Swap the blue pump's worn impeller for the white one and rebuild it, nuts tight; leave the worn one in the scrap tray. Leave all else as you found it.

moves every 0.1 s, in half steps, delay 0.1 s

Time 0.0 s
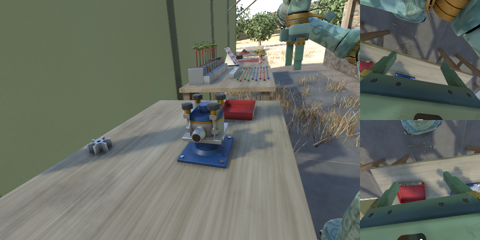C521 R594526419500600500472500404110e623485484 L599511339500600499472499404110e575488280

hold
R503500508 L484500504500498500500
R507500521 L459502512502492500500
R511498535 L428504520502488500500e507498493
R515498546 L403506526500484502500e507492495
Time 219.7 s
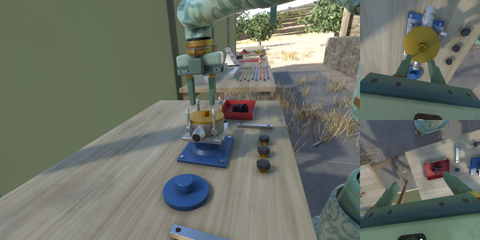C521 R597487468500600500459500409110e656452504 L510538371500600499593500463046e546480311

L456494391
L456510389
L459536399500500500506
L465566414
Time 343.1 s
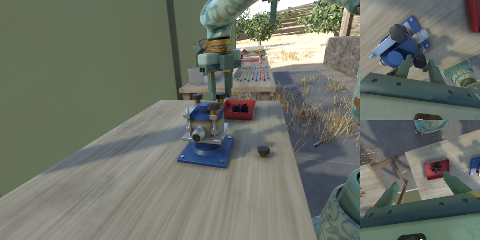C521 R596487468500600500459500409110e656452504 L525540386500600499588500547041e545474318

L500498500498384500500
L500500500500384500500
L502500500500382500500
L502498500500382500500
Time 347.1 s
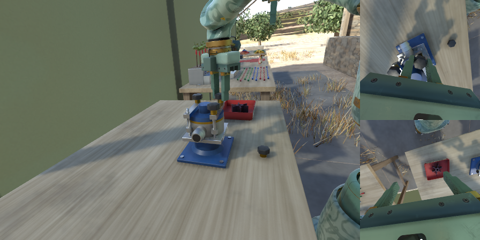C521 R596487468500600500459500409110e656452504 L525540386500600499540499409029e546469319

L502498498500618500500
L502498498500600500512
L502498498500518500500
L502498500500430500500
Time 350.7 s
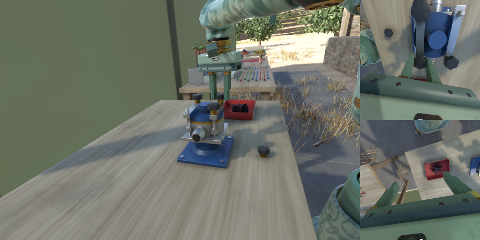C521 R596487468500600500459500409110e656452504 L525540386500600499424501565029e545482318

L502500498500618500500
L502500500500616500500
L502500500502618500500
L502500500502618500500
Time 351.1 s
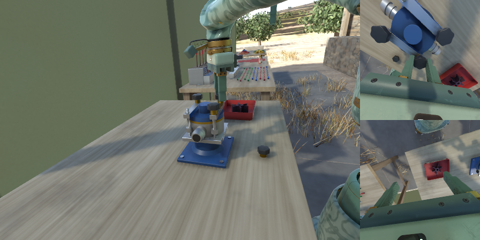C521 R596487468500600500459500409110e656452504 L525540386500600499503501600029e545478318

L502500500500618500500
L502500498500616500500
L502500498500616500500
L502500498500618500500
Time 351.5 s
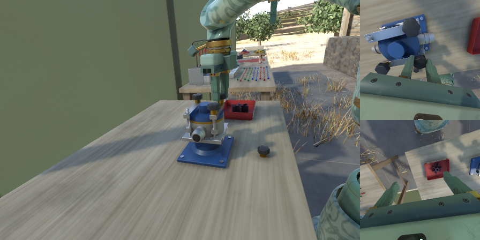C521 R596487468500600500459500409110e656452504 L525540386500600499580501560029e545474319

L502500498500616500500
L502500498500616500500
L502500498500618498500
L502500498500618498500
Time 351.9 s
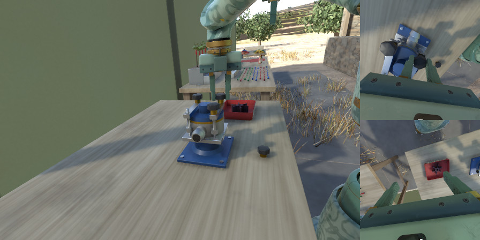C521 R596487468500600500459500409110e656452504 L525541386500600499597500475029e546471319

L502500498500616500500
L502500498500616500500
L502500498500618500500
L502500498498618500500
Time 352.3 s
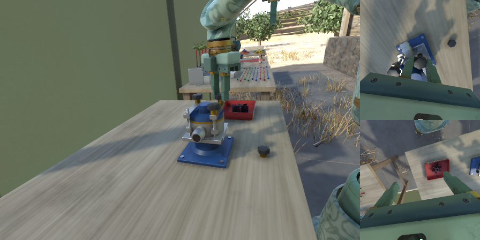C521 R596487468500600500459500409110e656452504 L525541386500600499541500409029e546469319

L502500498498616500500
L502500498498610500500
L502500498498568500500
L502498498498522500500
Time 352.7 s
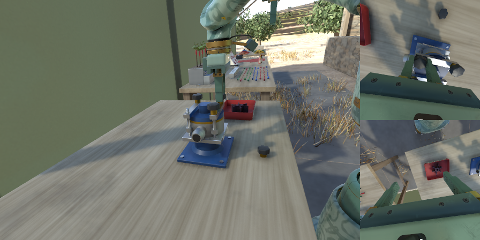C521 R596487468500600500459500409110e656452504 L525541386500600500456500410029e546467320

hold
hold
L502498498498500500513
hold
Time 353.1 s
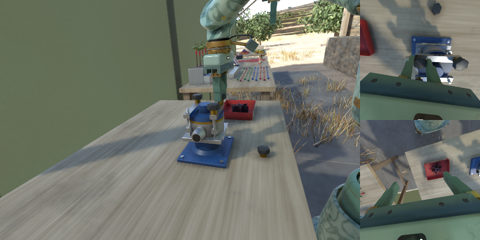C521 R596487468500600500459500409110e656452504 L525541386500600499447500415029e546467320

hold
hold
L500496500500496500500
L500476500500480500500
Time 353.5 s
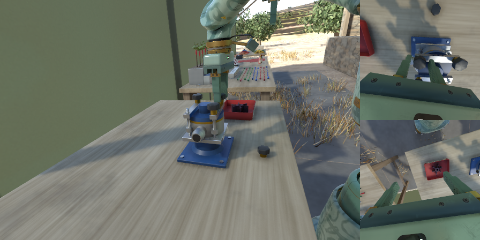C521 R596487468500600500459500409110e656452504 L526541386500600499447499415042e546467320

L502452500500464500500
L511432492500448500500
L523426480500434500500
L545440459500422500500
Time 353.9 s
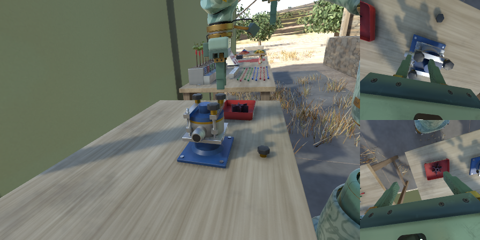C521 R596487468500600500459500409110e656452504 L527529385500600499476499403042e548462319

L566462438500410500503
L578498426500408500500
L579530428500408500500
L561560445500408498500
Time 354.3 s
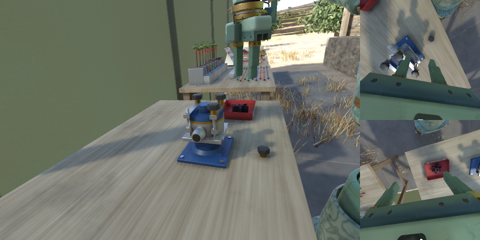C521 R597487467500600500459500409110e656452504 L542524372499600499542500409045e551458303

L539584464500408498500
L523604478500406498500
L514614486500406498500
L507616493500412500500
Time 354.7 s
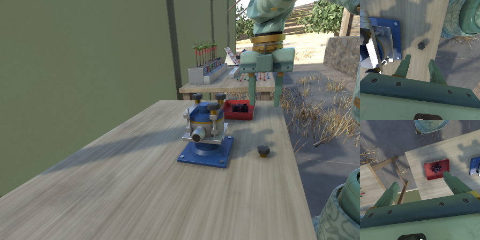C521 R596487468500600500459500409110e656452504 L549544365500600499591499459045e551470295

L504610497500422502500
L502586498500442500500
L502556498500462500500
L500528500500480502500
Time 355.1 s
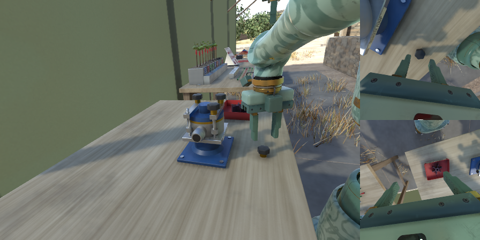C521 R596487468500600500459500409110e656452504 L550565363501600498600499510045e549485297

hold
hold
hold
L500506500502528500500
L502518500502550500500
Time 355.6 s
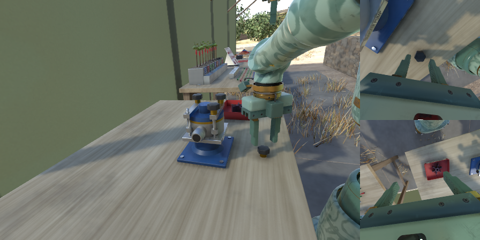C521 R596487468500600500459500409110e656452504 L550568364500600499599500512045e549487297

L502532500500536500500
L500540500
L500528500
L500512500500500500460
